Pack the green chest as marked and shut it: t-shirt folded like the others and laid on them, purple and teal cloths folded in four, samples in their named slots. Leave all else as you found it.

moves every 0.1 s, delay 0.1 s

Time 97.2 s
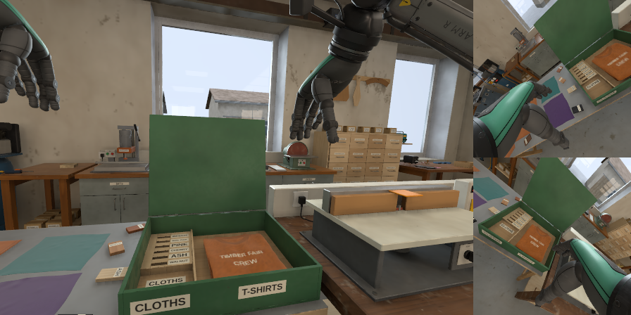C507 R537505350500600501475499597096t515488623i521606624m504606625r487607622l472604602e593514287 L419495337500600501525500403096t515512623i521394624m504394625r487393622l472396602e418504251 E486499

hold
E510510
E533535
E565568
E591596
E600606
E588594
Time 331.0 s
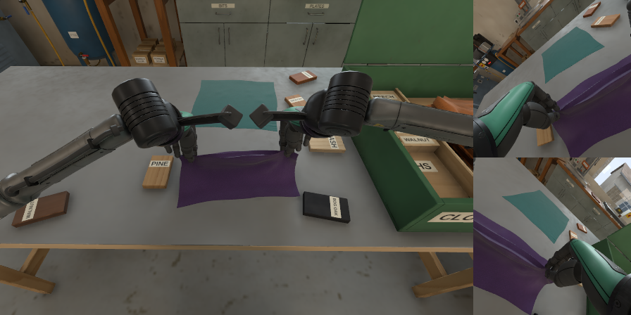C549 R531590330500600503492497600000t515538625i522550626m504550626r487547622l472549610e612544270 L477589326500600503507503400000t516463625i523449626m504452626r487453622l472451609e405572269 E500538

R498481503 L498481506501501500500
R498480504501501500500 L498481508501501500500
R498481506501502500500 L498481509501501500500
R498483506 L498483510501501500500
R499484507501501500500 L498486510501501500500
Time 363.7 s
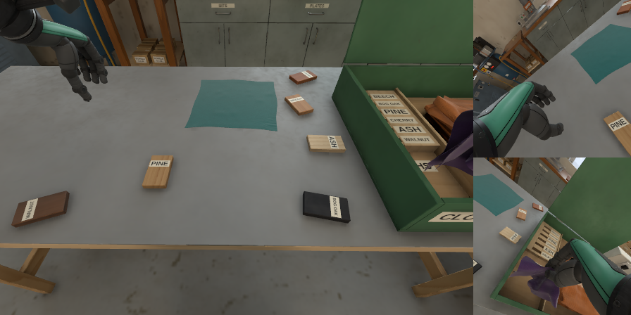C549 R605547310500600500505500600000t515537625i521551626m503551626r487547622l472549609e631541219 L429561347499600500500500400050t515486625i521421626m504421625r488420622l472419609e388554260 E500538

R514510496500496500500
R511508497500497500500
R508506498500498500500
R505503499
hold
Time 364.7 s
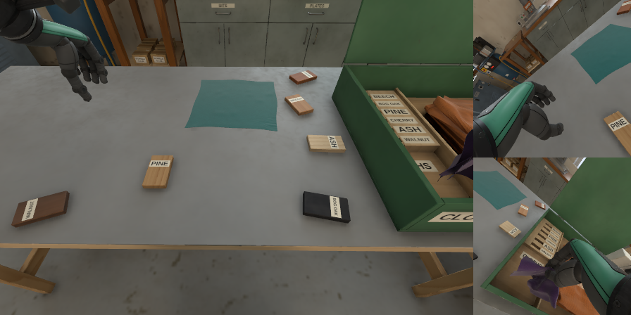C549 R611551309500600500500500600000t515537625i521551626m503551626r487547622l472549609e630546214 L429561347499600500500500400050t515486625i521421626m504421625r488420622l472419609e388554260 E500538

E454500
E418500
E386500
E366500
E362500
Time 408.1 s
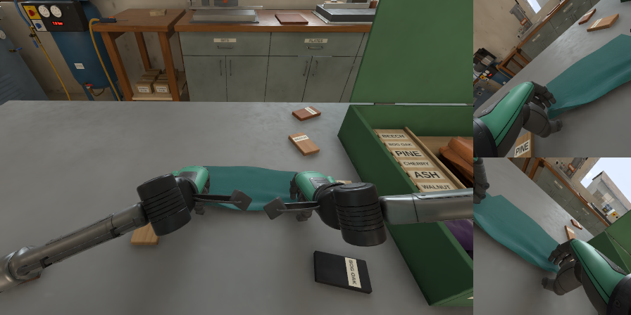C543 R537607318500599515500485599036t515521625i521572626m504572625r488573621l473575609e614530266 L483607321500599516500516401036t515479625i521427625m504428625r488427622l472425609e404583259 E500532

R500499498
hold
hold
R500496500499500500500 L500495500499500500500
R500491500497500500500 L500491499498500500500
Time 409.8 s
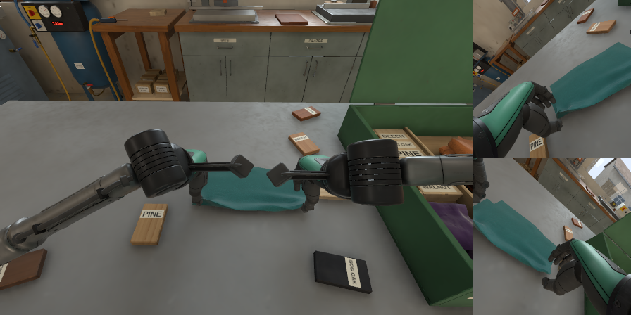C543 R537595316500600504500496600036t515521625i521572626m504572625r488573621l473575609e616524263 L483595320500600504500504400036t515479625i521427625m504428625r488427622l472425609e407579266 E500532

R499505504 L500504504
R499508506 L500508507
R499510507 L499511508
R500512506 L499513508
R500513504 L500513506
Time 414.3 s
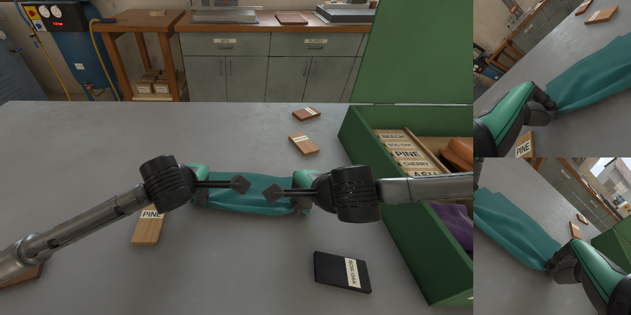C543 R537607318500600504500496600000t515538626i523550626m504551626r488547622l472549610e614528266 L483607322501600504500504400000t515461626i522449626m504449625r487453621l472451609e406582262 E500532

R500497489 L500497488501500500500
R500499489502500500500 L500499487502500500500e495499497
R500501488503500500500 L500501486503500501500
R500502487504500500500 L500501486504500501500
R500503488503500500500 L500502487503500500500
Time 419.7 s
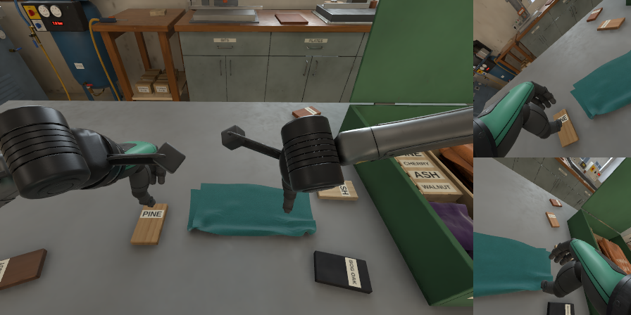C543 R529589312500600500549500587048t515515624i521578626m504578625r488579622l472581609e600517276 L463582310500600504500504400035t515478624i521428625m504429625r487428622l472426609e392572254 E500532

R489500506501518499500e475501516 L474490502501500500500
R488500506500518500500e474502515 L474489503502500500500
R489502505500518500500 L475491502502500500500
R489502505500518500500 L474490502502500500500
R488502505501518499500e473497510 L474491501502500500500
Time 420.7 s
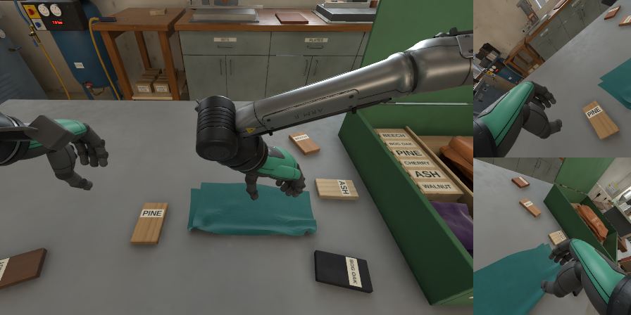C543 R518591317501600500590499543048t515515624i521578626m504578625r488579622l472581609e573514287 L438573312500600510499510400035t515478624i521428625m504429625r487428622l472426609e375536227 E500532

R489507503500516500500 L476493501502500500500
R487508503500516500500 L474493502502500500500
R487508503501516500500 L474494502502500500500
R489508502501514500500 L477495501
R491506501500512500500 L482495500501500500500
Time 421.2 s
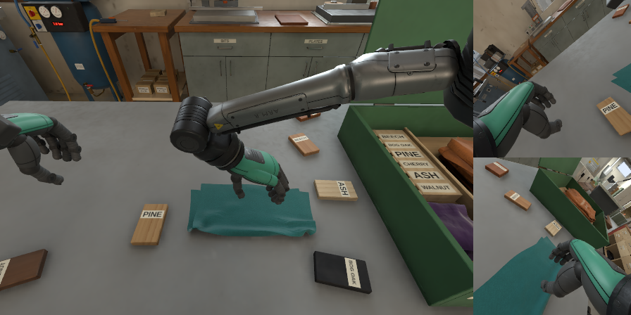C543 R512595319501600500599499517048t515515624i521578626m504578625r488579622l472581609e562518290 L426570313500599513499513401035t515478624i521428625m504429625r487428622l472426609e379513213 E500532

R493505501500509500500 L487496500501500500500
R494504501500507500500 L490498500
R496503501500504500500 L493499500
L496499500
hold
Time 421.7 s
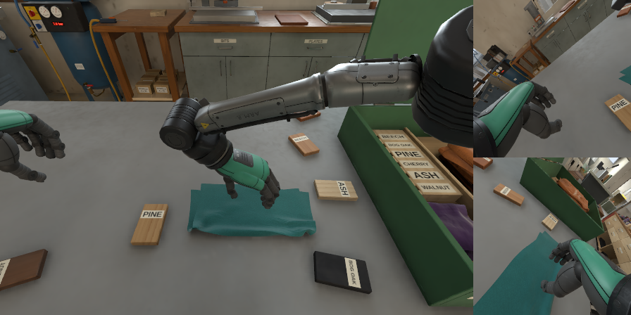C543 R509597319501600500600499504048t515515624i521578626m504578625r488579622l472581609e557522291 L420569313500599514499514401035t515478624i521428625m504429625r487428622l472426609e381510208 E500532

hold
hold
R501503500
R501507501
R501512501
R501514501
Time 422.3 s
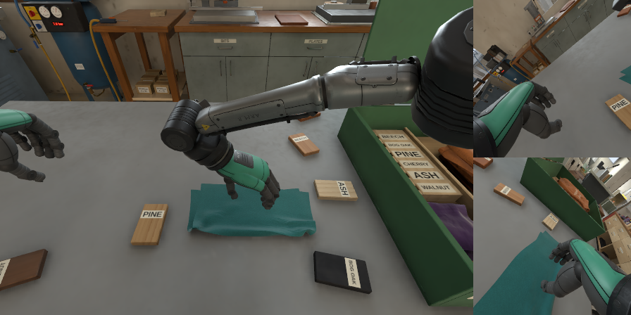C543 R509599320501600500600499504048t515515624i521578626m504578625r488579622l472581609e557523292 L420569313500599514499514401035t515478624i521428625m504429625r487428622l472426609e381510208 E500532

R501515501
R501514502
R500514501
R500513500
R500512500
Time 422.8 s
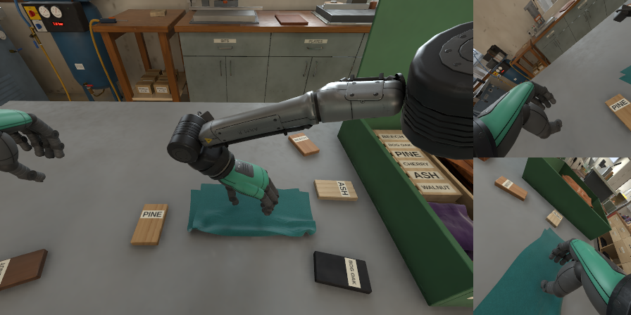C543 R509606320501600500600499504048t515515624i521578626m504578625r488579622l472581609e556527292 L420569313500599514499514401035t515478624i521428625m504429625r487428622l472426609e381510208 E500532

R500510500
R500508500
R501505500
hold
hold
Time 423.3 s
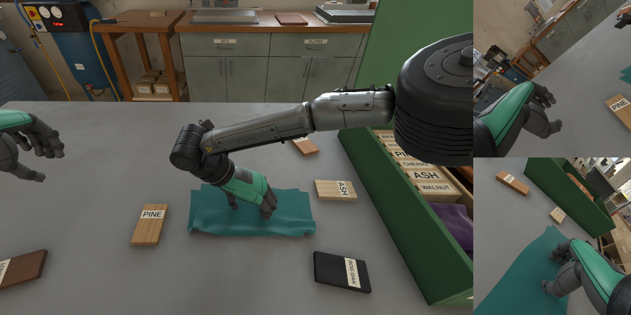C543 R509610321501600500600499504048t515515624i521578626m504578625r488579622l472581609e555529293 L420569313500599514499514401035t515478624i521428625m504429625r487428622l472426609e381510208 E500532

hold
R499504500t500506500i500494499m500495500r500495500l500494500
R498504500i500494500
R497503499r500495500l500494500
R497503499t501505500i500495500m500495500r500495500l500494500
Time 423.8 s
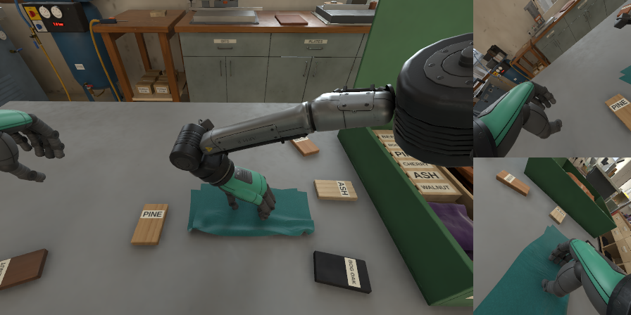C543 R509610321500600500600500504041t514518624i521574625m504574625r488575622l472575609e555529293 L420569313500599514499514401035t515478624i521428625m504429625r487428622l472426609e381510208 E500532

R497504500i500494500r500495500l500495500
R497504500t500504500i500494500m500495500r500495500l500495500
R498503499t501504500i500494500m500495500r500495500l500495500
R497504499i500494499m500495500r500495500l500495500
R497504500t500504500i500493499m500495500r500495500l500495500
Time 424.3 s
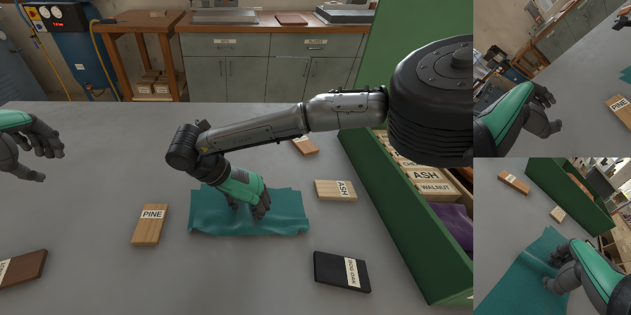C543 R507610321501600500600499504029t515523624i521567626m504567625r488567622l472567609e553530293 L420569313500599514499514401035t515478624i521428625m504429625r487428622l472426609e381510208 E500532

R497503500i500494500m500495500r500495500l500495500
R497503500t500503500m500495500r500495500l500495500
R497503499t501503501i500496500m500495500r500495500l500495500
R497503499t501503501i500494500m500495500r500495500l500495500
R496503499t501503501m500495500r500495500l500495500
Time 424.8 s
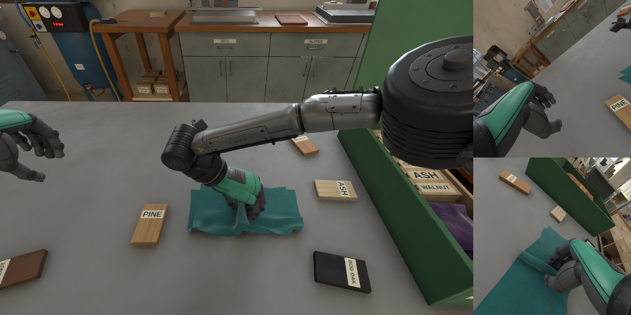C543 R506610321501600500600499504016t515529624i521560626m504560625r488560622l472560609e552530293 L420569313500599514499514401035t515478624i521428625m504429625r487428622l472426609e381510208 E500532

Rt500504500i500494500m500495500r500495500l500495500
R496504500500500500500t500505500i500493499m500495500r500495500l500495500
R496504500t500505500i500493499m500495500r500495500l501495500
R496504499t501506500i500493499m500495500r500495500l501495500
Rt501505500i500494499m500495500r500495500
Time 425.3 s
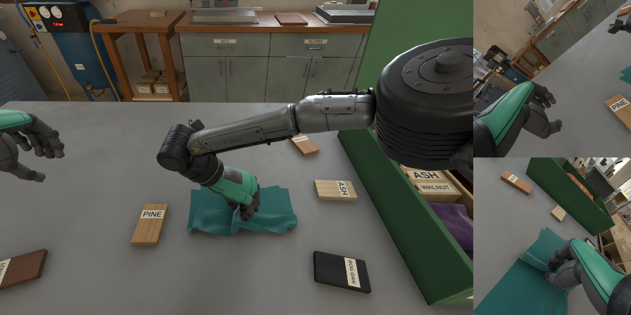C543 R504610321501600500600499504003t514534624i521552626m504553626r488552622l472552609e550530293 L420569313500599514499514401035t515478624i521428625m504429625r487428622l472426609e381510208 E500532

Rm500494500r500496500
Rt501507498m500498499
Rt501515496i499492497m500496498
Rt502521493i498489496m500495497
Rt502522492i498488495m501494497
hold
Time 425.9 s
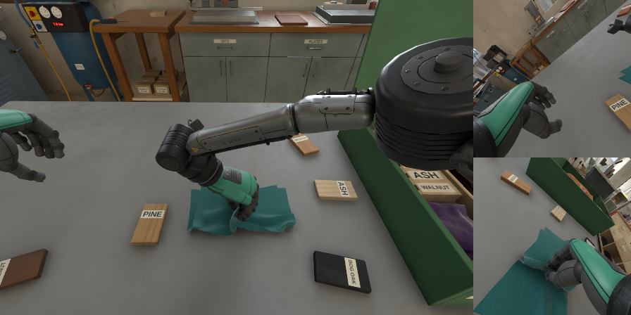C543 R504610321501600500600499504001t514535625i521551626m503551626r488548622l473549609e550530293 L420569313500599514499514401035t515478624i521428625m504429625r487428622l472426609e381510208 E500532

R500502500
R500499500
R500493500
R501486499
R501480499
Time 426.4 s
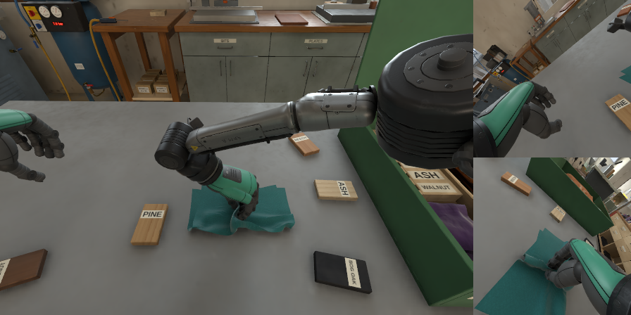C543 R504608320501600500600499504000t514536625i520551626m505551626r488548622l473549609e550530292 L420569313500599514499514401035t515478624i521428625m504429625r487428622l472426609e381510208 E500532

R501476500
R501474500
R501474500
R501474500
R501474500e502482496
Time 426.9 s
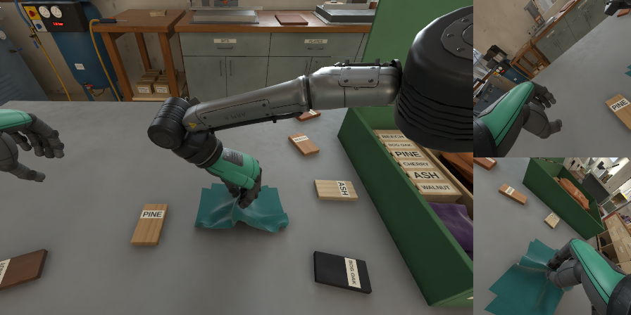C543 R504596320501600500600499504000t514536625i520551626m505551626r488548622l473549609e553524292 L420569313500599514499514401035t515478624i521428625m504429625r487428622l472426609e381510208 E500532

R501474500e499477494
R500474500e498478494
R500474500e499482494
R501474500e500483494
R501475500e498480492
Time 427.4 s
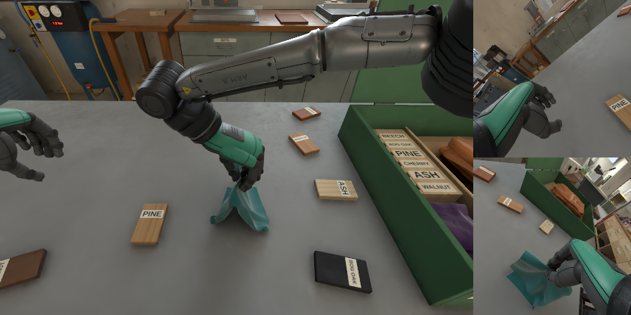C543 R505583320501600500600499504000t514536625i520551626m505551626r488548622l473549609e553514289 L420568313500599514499514401035t515478624i521428625m504429625r487428622l472426609e381510208 E500532

R501474500e497479491
R500475499
R500478499e500486493
R500483500e498487493
R501487500e495487493
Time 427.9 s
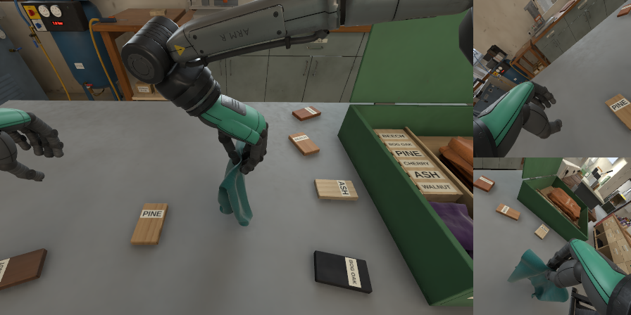C543 R505571320501600500600499504000t514536625i520551626m505551626r488548622l473549609e553505285 L420568313500599514499514401035t515478624i521428625m504429625r487428622l472426609e381510208 E500532

R501492500
hold
hold
hold
hold
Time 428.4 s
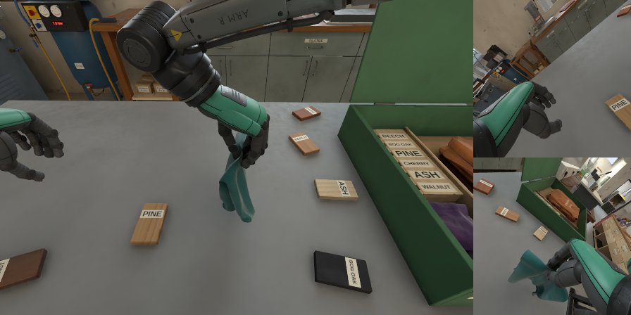C543 R505568320501600500600499504000t514536625i520551626m505551626r488548622l473549609e552501283 L420568313500599514499514401035t515478624i521428625m504429625r487428622l472426609e381510208 E500532

hold
hold
hold
hold
hold
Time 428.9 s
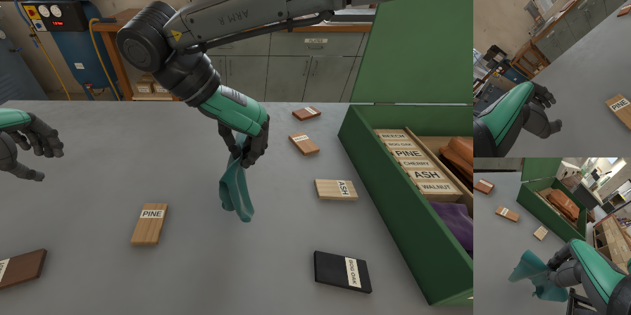C543 R505568320501600500600499504000t514536625i520551626m505551626r488548622l473549609e552501283 L420568313500599514499514401035t515478624i521428625m504429625r487428622l472426609e381510208 E500532

hold
hold
hold
hold
hold
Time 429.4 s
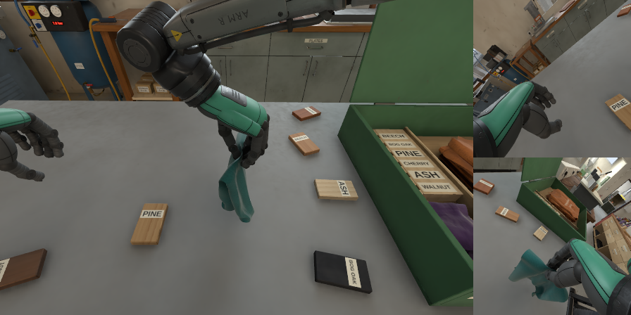C543 R505568320501600500600499504000t514536625i520551626m505551626r488548622l473549609e552501283 L420568313500599514499514401035t515478624i521428625m504429625r487428622l472426609e381510208 E500532

hold
hold
R502496499500499500500
R505493498500497500500
R508489498500496500500
R510486497500494500500
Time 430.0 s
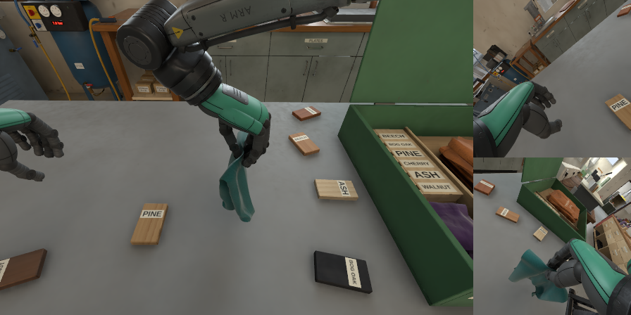C543 R506567320501600500600499506000t514536625i520551626m505551626r488548622l473549609e553500282 L420568313500599514499514401035t515478624i521428625m504429625r487428622l472426609e381510208 E500532

R513483496500492500500
R516481494500491500500
R519479493499489500500
R522477493499488501500e527480482
R525478492499487501500e529477477
